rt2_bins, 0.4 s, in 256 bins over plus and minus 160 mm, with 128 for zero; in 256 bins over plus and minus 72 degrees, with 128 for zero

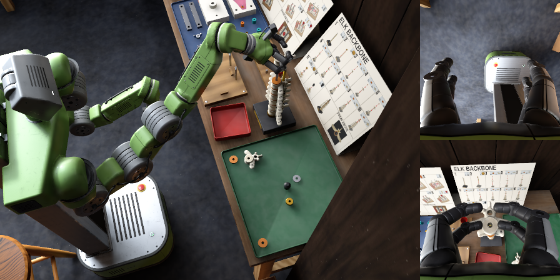R 789 1 1190, 80 0 -60, 0 -100 0, 16, tips 18 -18 129, 18 13 128, -18 21 130, -18 -21 130. L 342 184 715, 0 0 -100, 0 -100 0, 126, tips 18 74 147, 18 -74 147, -18 -74 147, -18 74 147. Base. Camera 401 -746 2196, 7 47 -88, 96 -28 -7

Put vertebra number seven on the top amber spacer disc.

0 128 128 123 128 128 127 224 128 128 128 128 128 128 128 128 128 128 128 128 128 128 128 128 128 128 0 128 128 128 128 128 128 128 128 128 128 128 128 128 128 128
